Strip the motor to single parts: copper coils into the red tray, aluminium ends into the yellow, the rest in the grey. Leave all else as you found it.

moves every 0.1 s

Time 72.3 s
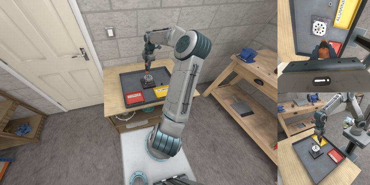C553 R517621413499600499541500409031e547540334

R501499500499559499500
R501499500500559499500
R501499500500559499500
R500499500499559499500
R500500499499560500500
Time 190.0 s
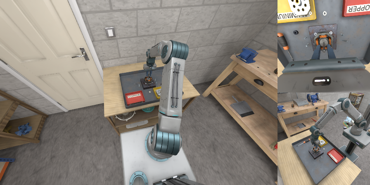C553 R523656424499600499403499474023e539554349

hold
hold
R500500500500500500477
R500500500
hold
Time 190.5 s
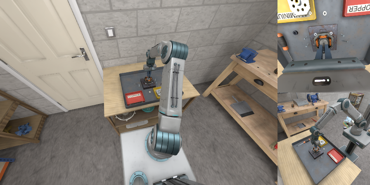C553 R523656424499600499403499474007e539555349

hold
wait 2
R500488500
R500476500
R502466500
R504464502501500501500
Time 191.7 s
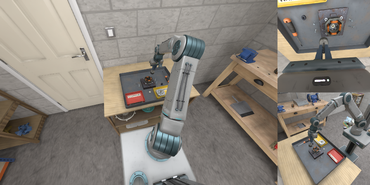C553 R536643435491595530403499474007e547546340

R538514530528500507500
R536519529530500508500
R533525526529501508500
R527533519519501505500
R518540511
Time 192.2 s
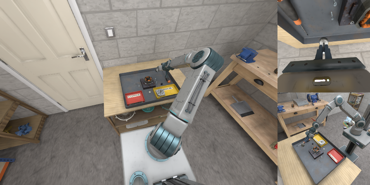C553 R553656448481572567403499474007e573558339

R509541506502500500500
R503537502
R501525500
R500514500
R500506499
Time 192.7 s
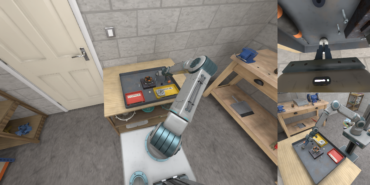C553 R555671449481571568403499474007e578571344

R500504499500500500519
hold
hold
hold
hold
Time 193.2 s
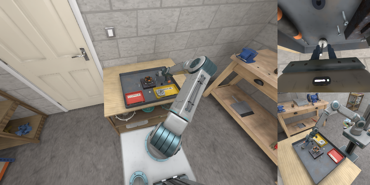C553 R555671449481571568403499474026e578571344

hold
R500498500
R500488500
R500477500
R497469498499500500500
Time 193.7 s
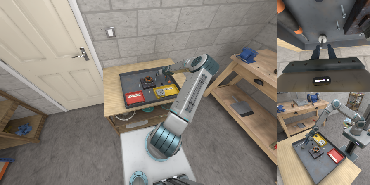C553 R555665449481571568403499474026e577568343

R491466495497500499519
R481472487489500497500
R473481480480500495524
R466486475475499494500e448474504
R463488471473499493520e452482504
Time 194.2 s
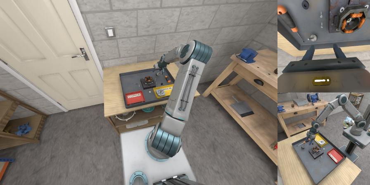C553 R542652439487589543404499474080e558551341

R462488468473500493500
R461489469473500493515
R466494473475500493500
R474501478478499494500
R484508486486499497500
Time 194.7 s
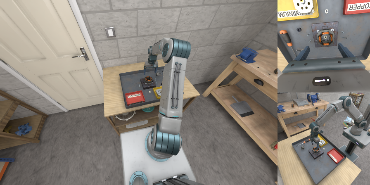C553 R524649425499600501404499474100e539551346

R492513493495500499500
R496513497
R498510499
R500507500
hold
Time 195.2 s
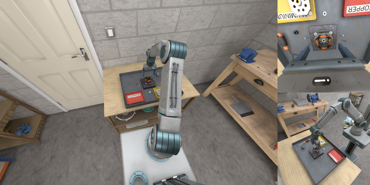C553 R523655424499600499403499474100e537553348

R500501500
hold
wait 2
R500508499
R500517499
R499524500
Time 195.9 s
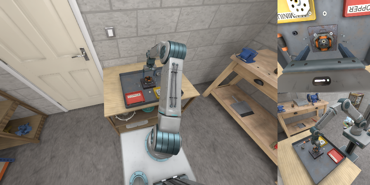C553 R523659423499600499403499474100e537555350

R499525500
R500522500
R500516500
R500511500
R500507500
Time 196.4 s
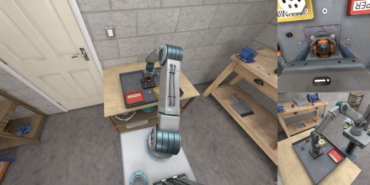C553 R523669423499600499403499474100e537560353

hold
hold
R500500500500500500460
R500500500500500500460
R500500500500500500460
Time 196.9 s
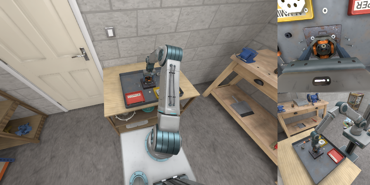C553 R523670424499600499403499474079e537561353

R500500500500500500490
R500500500500500500490
R500500500500500500490
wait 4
R499487500
R498476499
R493471497
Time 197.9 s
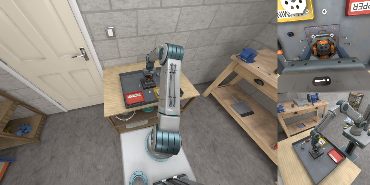C553 R522664423499600499403499474079e537558352

R485475494
R472487491
R461500486
R454508483
R452511482
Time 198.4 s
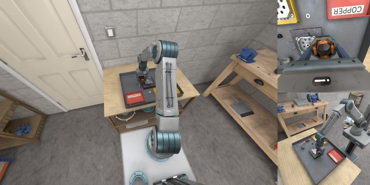C553 R503663416499600499403499474079e528553348

R452512481e476502500
R452512482e476503501
R457515484500501500500e476506502
R464519486
R477525490
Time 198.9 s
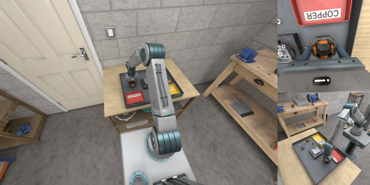C553 R480672408499600499403499475079e515556349

R488528495
R496525498
R499518499
R501511500
R501509500
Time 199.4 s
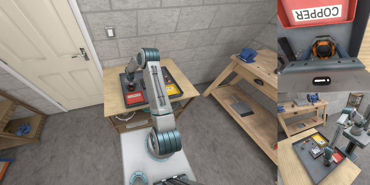C553 R478684407499600499403499475079e511563353

R500506500
R501505499
hold
R501506499
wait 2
R501501499
R501499499500500500510
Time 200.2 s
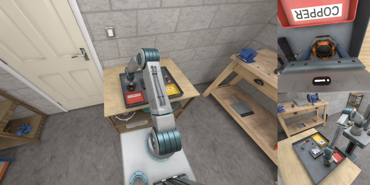C553 R478684407499600499403499475079e511563354

R501498499500500500508
hold
R500499500
R500499500
R500495500
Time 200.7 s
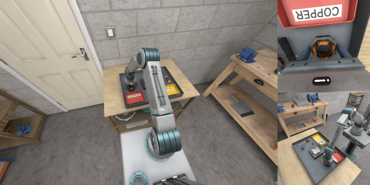C553 R479683407499600499403499475087e511563353

R500491500
R500490500
R500491500
R500493500
R500495500
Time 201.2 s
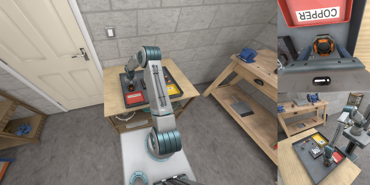C553 R478678407499600499403499475087e512560352

hold
hold
R501500500500500500468
hold
R500500500
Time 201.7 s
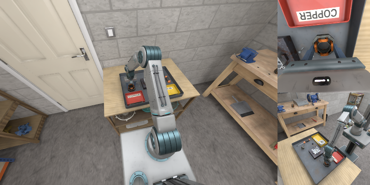C553 R479678407499600499403499475064e512560351

hold
hold
hold
R500488500
R500477499
R502472496500498500500
